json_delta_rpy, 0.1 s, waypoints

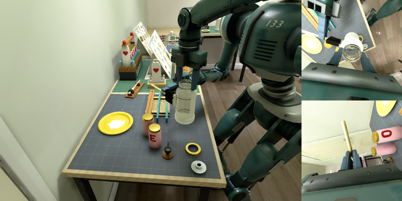R 443 -55 942, 90 43 0, 0 -2 -100, 9. L 389 49 1025, 2 3 -100, -53 85 2, 54. Base. Camera 586 569 1316, -11 -83 -54, -99 16 -5

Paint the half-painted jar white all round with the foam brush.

{"right": {"position": {"x": -0.7, "y": 0.5, "z": -0.2}, "rotation": {"roll": -0.2, "pitch": -1.0, "yaw": 0.4}, "grip": 0.00}, "left": {"position": {"x": 1.7, "y": -3.3, "z": 2.2}, "rotation": {"roll": -0.5, "pitch": -0.2, "yaw": -27.5}, "grip": 0.40}, "base": {"forward": 0.2, "left": -0.5, "turn_left": 0.0}}
